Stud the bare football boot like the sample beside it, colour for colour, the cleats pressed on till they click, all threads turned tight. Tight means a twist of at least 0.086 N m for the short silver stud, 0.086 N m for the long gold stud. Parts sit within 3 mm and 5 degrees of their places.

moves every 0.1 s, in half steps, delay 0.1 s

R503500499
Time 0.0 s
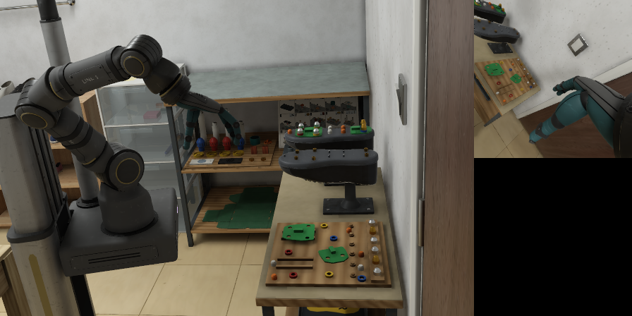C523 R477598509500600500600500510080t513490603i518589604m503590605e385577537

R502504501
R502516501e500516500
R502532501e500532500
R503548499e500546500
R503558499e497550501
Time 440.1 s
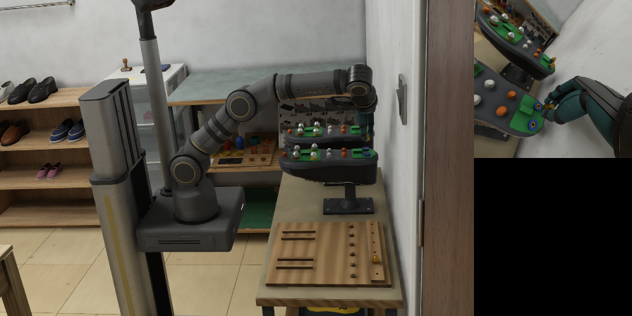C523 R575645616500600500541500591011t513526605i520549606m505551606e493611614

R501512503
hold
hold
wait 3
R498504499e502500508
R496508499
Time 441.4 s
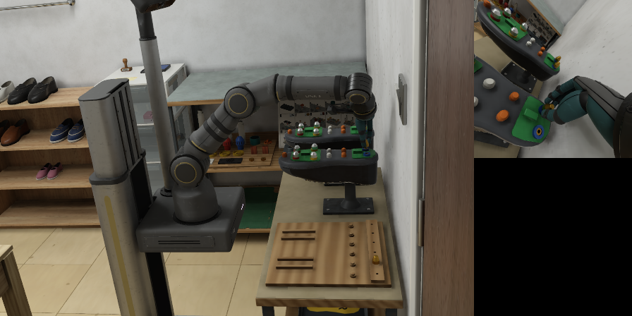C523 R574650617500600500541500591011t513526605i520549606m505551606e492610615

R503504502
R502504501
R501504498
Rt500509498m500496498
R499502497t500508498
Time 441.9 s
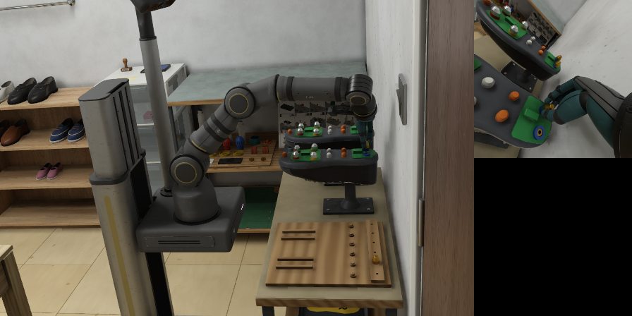C523 R574651617500600500541500591011t513526605i520549606m505550606e492610615

R498502499500506500500
R498502499500520500500t500510497
R501502498499558502500i499495498m500495498
R501502498499596502500t500511497
R501502498500620500500
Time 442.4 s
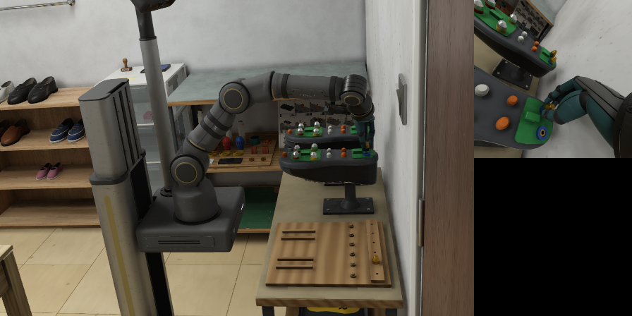C523 R575651617499600500567501574011t512526605i520549606m505551605e485604619

R501502496500626500500
R501502496500626500500t501510497
R501500496498626499500
R501500498498624499500
R501498498498624499500
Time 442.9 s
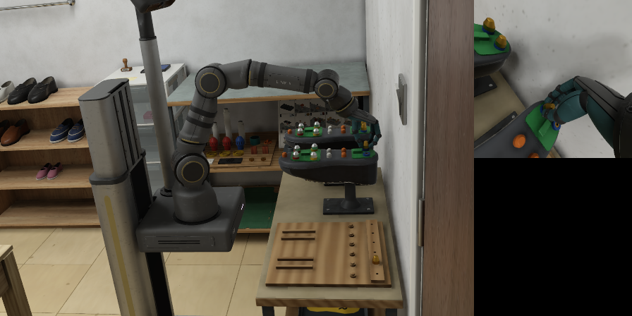C523 R575651617499600500599501486010t512528604i520550606m505552606e472597629

R502498497498626499500e525520571
R501498496497628501500m500493497
R499496497496630499500
R499494497496628499500
R498494499497596498500
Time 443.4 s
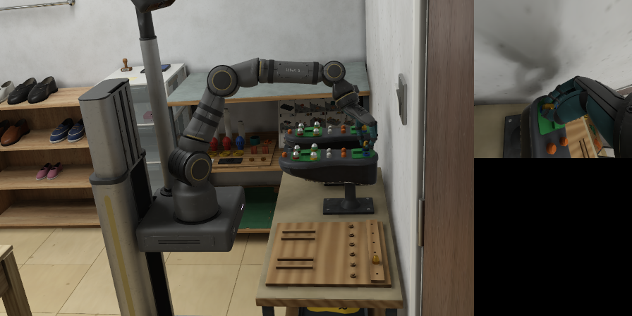C523 R575651617500600500544501410011t513527604i520550606m505551605e483606644

R498496499498550499500
R498496499500516500500
hold
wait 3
R498494499
R498492499
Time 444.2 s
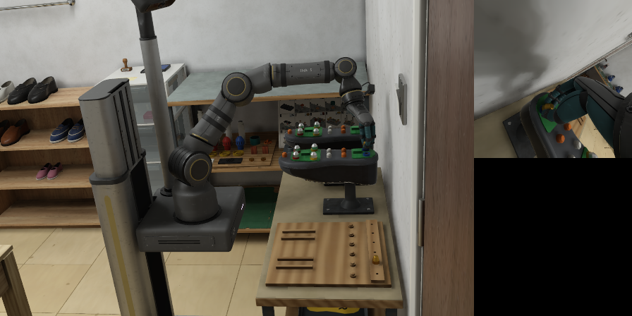C523 R575651617500600500523500403011t513527604i520550606m505551605e488611646

hold
hold
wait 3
Rt500504499i500497499m500497499
R498500499500494500500t500499500i500499500m500499500
R498500499500460500500i500501500m500501500
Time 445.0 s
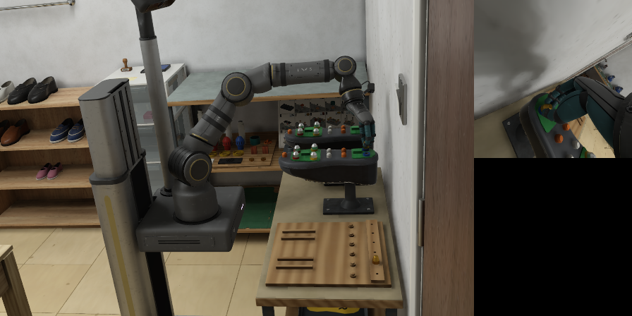C523 R575650617500600500523500403009t513528604i520549605m505550605e488610646

R499500497502422501500t500498500i500502500m500502500
R498502499502396501500t500498500i500503500m500503500
R500504500500388500500t500497500i500503500m500504500
R500502500501386498500t500497500i499503500
R501500498501386498500t500499500i499502500
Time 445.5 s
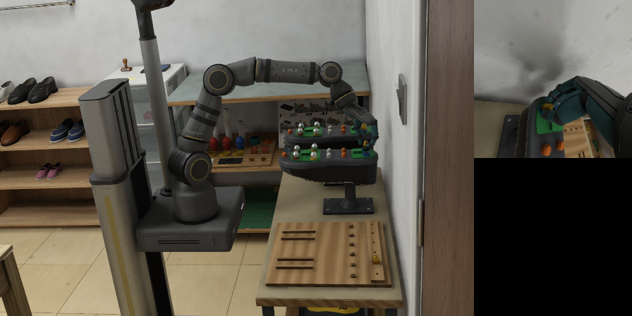C523 R575651617499600500582501443016t513524604i520553606m505554605e474598636

R499500497501386498500m500501500
R499500497501386498500i500502500
R501500496501386498500
R502498497503386499500t500499500
R502500497503386499500
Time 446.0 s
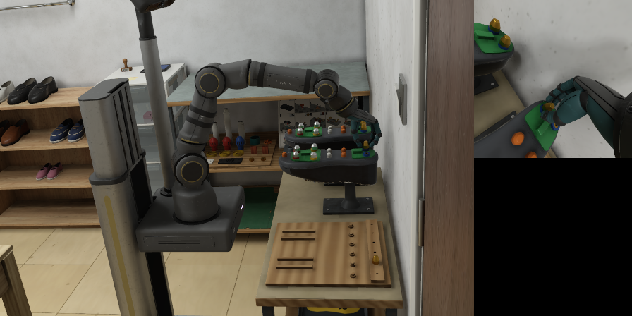C523 R574651617499600499598501519018t513524604i520555606m505555605e472597626

R503500499503384499500t500502500i500496500m500498500
R501500498503384499500t500504500i500494500m500495500
R501500498503390499500i500494499
R501500496502424501500t500499500i500493499m500495500
R499500497502470501500i500498500m500495500
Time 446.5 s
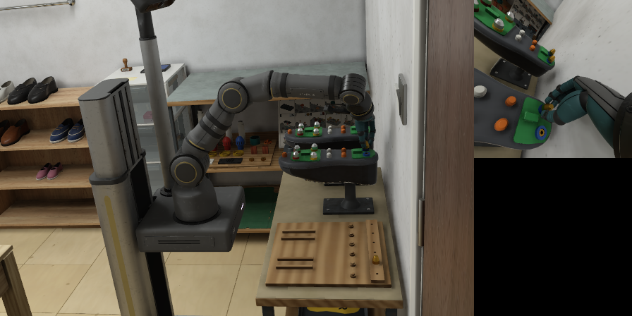C523 R575651617501600499545500589013t513525605i520551606m505551605e491609615

R498500499502536501500t500503499i500498499m500499499e474476521
R498500499502588501500t500508498i499497499m500499499
R497500498500622500500t501511498i499496498m500498498
R497498498500632500500t501508498i499497499
R498498499500632500500t502508498m500496498
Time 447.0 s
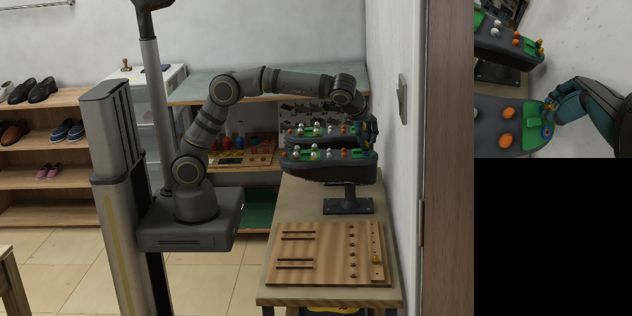C523 R575651617500600499582501557011t512526604i520550605m505550605e482602621

R498500499500628500500i499495498
R500500500498626499500m500495498
R500498500498624499500
R500498500498626499500
R501498498498630499500
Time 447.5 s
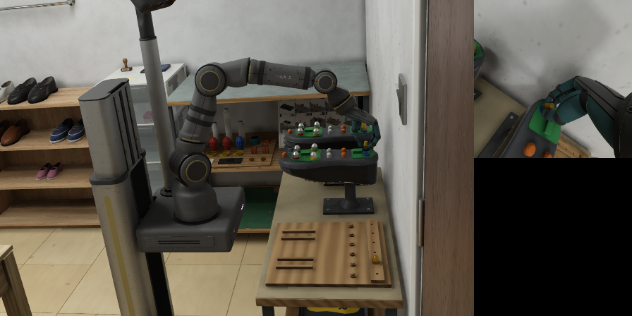C523 R575651617499600501593502463011t512527604i520551605m505551605e472597631

R501498498497634498500e570556584
R501498498496634499500t502506499i499495499
R502498501496602499500t501503499i500498499m500499499
Rt500501500i500501500m500501500
R500498500500486500500t500500499i500502500m500502500
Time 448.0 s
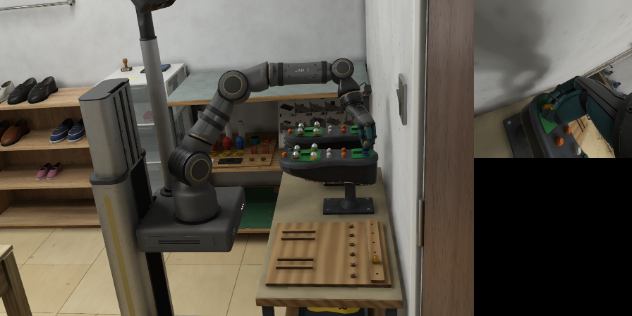C523 R575651617500600500524500403013t512525604i520550605m506551605e487610646

R498498499500426500500t500499500i500503500m500502500
R498498499500386500500t500498500i500503500m500502500
R498500499500370500500m500502500
R498500499500370500500t500499500
R498498499500374500500t500501500i500501500m500502500
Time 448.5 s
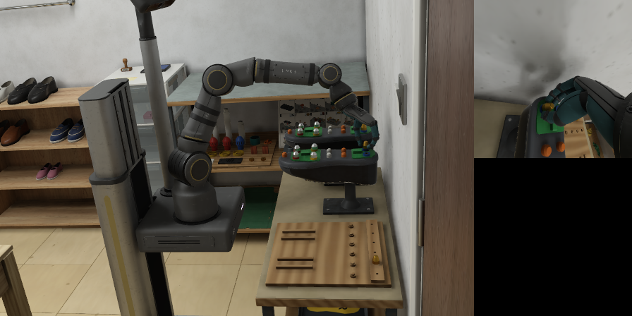C523 R575651617499600500585501448018t512524604i520554605m506554605e473598636

R499496497501376498500t501500500i500501500
R502496497501376498500
R502498497503374499500
R503498499503370499500
R503498499503366499500t500504500i500495500m500495500
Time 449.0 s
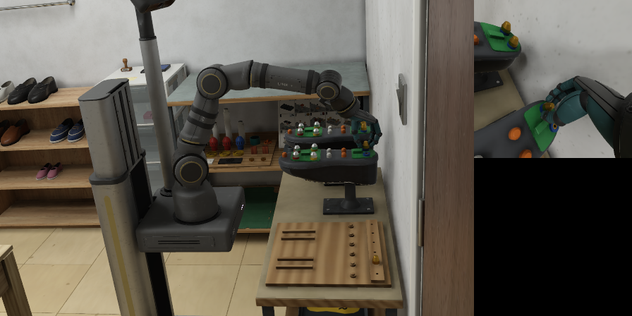C523 R574651617499600498591502541019t513524604i520555605m506555605e477599624

R503498499506364499500
R501500496504386501500t500504500m500495500
R501500496504430501500t500499500i500495500m500495500
R499500497503490499500t500501500i500499500m500499500
R498500499502556501500t500505499i499497499m500498499
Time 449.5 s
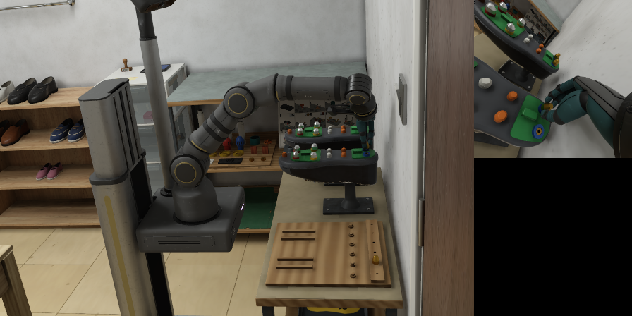C523 R575651617500600500544500590013t513524605i521550606m506550606e491610615

R498500499502602501500t500510497i499496498m500498498
R497500501500626500500
R498500499500630500500t502510498i499496499m500496499
R498500499500628500500
R500500500500624500500t503508498m499495498
